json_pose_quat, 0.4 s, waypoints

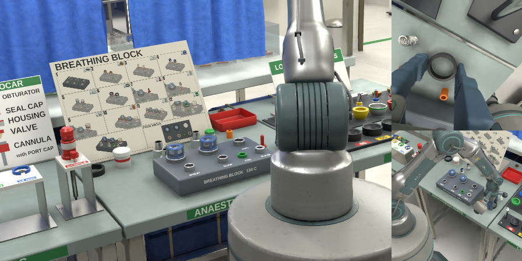R 504 -235 12, 0 0 -100, -96 -27 0, 58. Base. Camera -941 559 673, 89 -31 -34, -35 -93 -6
{"arm": {"position": [0.504, -0.235, 0.012], "rotation": [0.001, -0.797, 0.604, 0.000], "gripper": 0.058}, "base": [0.000, 0.000, 0.000]}

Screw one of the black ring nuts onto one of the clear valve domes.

{"arm": {"position": [0.504, -0.222, 0.053], "rotation": [0.001, -0.810, 0.587, 0.001], "gripper": 0.054}}
